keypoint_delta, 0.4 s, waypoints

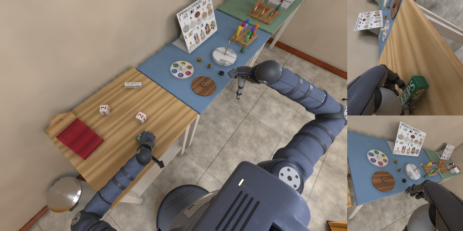R 289 578 475, 0 100 -1, 1 1 100, 96, tips 15 -12 123, 21 106 124, 4 106 125, -13 107 122, -28 104 102. L -145 884 322, -45 87 23, -46 0 -89, 12, tips 15 -28 124, 16 -66 125, 6 -44 74, -10 -40 66, -22 -39 60. Base. Camera 906, 1 87 49, 100 -2 0

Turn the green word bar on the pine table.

R500500500 L499491500508501510497500490t501485496i501513496m500500495r500500495l501499496
